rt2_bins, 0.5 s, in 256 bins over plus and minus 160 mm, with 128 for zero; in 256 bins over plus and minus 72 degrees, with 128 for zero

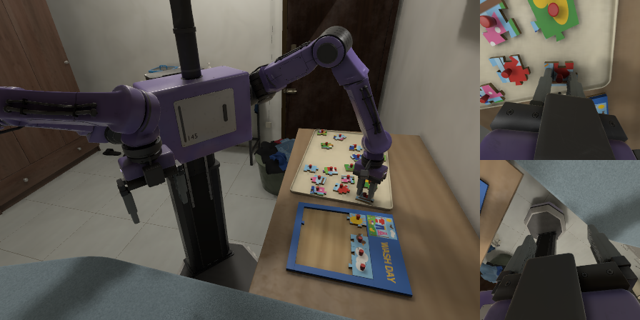R 382 -248 295, 0 0 -100, 0 -100 0, 94. L 425 447 28, 0 0 -100, 99 17 0, 30. Base. Camera 858 -318 649, -75 43 -50, 53 84 -7

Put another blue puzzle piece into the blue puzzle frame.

0 128 128 128 128 128 128 0 128 128 128 128 128 128 255 128 128 128
